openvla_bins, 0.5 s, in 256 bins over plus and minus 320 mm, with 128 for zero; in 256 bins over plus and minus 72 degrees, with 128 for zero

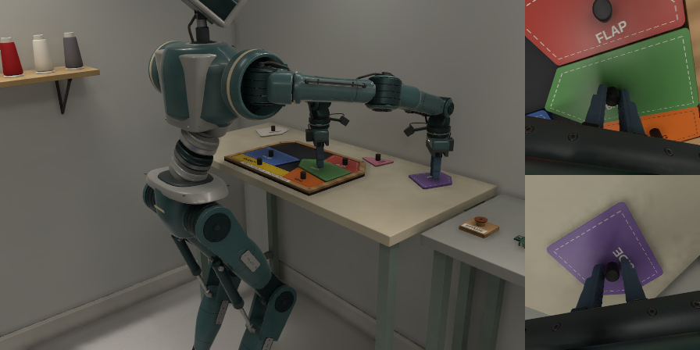R 531 -4 1542, 5 94 35, 14 -35 93, 24. L 190 -41 1648, 5 94 35, 0 35 -94, 17. Base. Camera 575, -4 -94 -35

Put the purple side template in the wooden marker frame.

128 128 128 128 128 128 25 128 129 128 128 128 128 24 128 128 128
